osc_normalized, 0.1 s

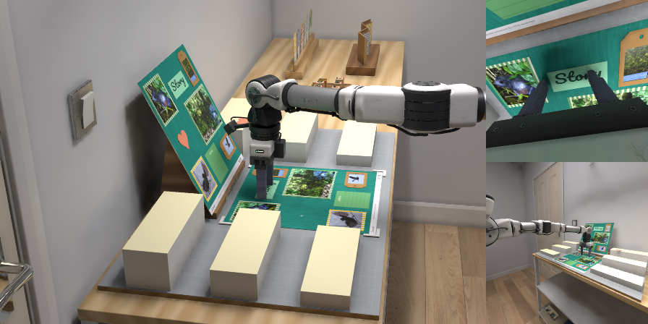R 904 -119 28, 1 5 -100, -17 -98 -5, 69. Base. Camera 870 1349 746, 5 -91 -41, -100 -4 -3

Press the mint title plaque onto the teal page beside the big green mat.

[0.003, -0.003, -0.016, 0.000, 0.000, 0.000, -0.26, 0.000, 0.000, 0.000]
